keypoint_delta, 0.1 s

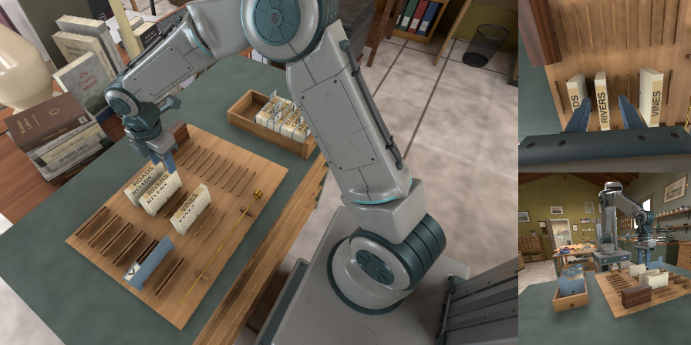R -257 561 437, -1 100 0, 85 1 -53, 44. Base. Camera 697, -1 81 59, 100 2 0

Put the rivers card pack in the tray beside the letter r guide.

R478501477500501499500500500 B500500500
